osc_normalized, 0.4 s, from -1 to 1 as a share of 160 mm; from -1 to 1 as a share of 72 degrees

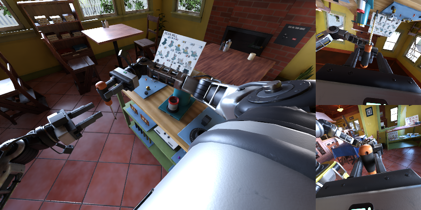R 459 -119 1072, -18 98 -6, 98 18 0, 33. L 454 -61 1023, 8 -100 -4, 100 8 0, 52. Base. Head -42 47. Camera 99 -53 1341, 51 -46 -73, -67 -74 0

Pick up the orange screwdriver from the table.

[-0.002, -0.001, -0.001, 0.000, 0.000, 0.000, 0.60, 0.020, -0.278, -0.004, 0.000, 0.000, 0.000, 0.06, 0.000, 0.000, 0.000, 0.000, 0.000]
